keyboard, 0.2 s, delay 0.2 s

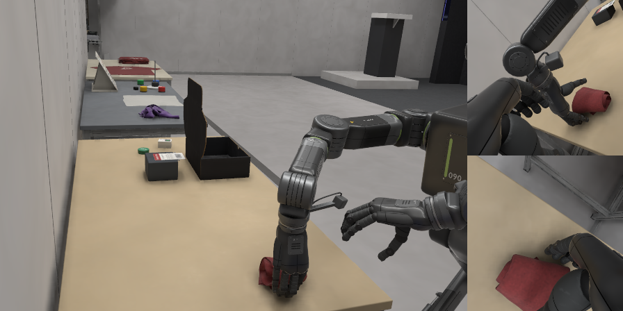R 153 544 864, -13 74 65, 16 67 -73, 96, tips 15 -10 124, 21 103 125, 4 104 125, -13 104 122, -27 99 105. L 284 408 747, -35 92 19, 82 40 -42, 60, tips 15 -9 124, 21 -85 126, 4 -84 125, -12 -85 121, -27 -86 110. Base. Camera 594, 2 31 95, 100 -5 0

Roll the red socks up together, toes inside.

R> d2 r13 s7 index 0 -2 1 middle 0 -2 0 L> x1
